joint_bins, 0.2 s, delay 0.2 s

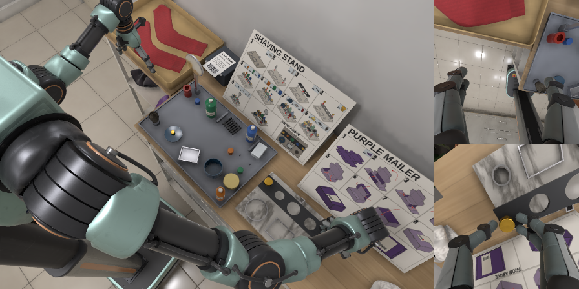R joints 12 46 47 48 -72 -90, 388 -640 103, 0 0 -100, 52 85 0, 31, tips 0 -24 145, 12 23 147, -12 24 147. L joints 14 -1 92 -1 -106 90, 491 230 189, 0 0 -100, 0 -100 0, 126, tips 0 75 145, 12 -74 147, -12 -74 147. Torso joints 918. Base. Camera 94 -440 1032, 33 25 -91, 61 -79 0

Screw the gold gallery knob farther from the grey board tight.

132 127 125 125 126 41 46 128 131 128 128 124 128 128 124 128 128 128 128 128 128 128 255 128 128 128 128 128 128 128 128 128 128 128 128 128
